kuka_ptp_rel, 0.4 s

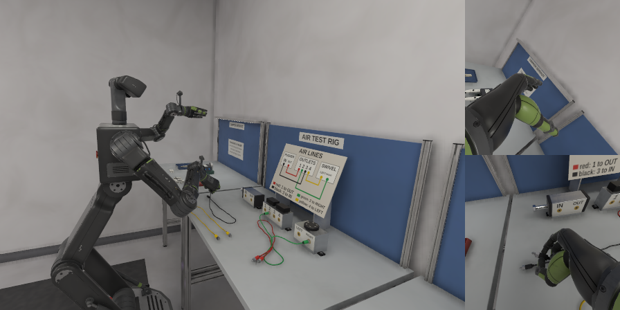R joints 40 19 -58 107 14 -78 106, 499 32 66, 15 61 -78, 89 -43 -16, 2, tips 18 34 106, 18 58 108, 7 44 63, -10 42 56, -22 42 51. L joints 82 50 -45 126 21 -100 136, 533 253 515, 93 -33 -18, -35 -93 -9, 96, tips 15 12 123, 21 -106 124, 4 -106 125, -13 -107 122, -28 -104 102. Torso joints 471. Base. Camera 4 -1231 535, 44 88 -18, 90 -44 4

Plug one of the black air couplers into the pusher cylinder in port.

R: PTP_REL {A1 -1.00, A2 -3.99, A3 8.32, A4 -5.06, A5 -1.96, A6 -7.12, A7 13.90}
R: GRIP(0.0)
L: PTP_REL {A1 0.15, A2 -0.06, A3 0.04, A4 -0.09, A5 0.09, A6 -0.06, A7 -0.10}
SET_torso({t1 -1.0})
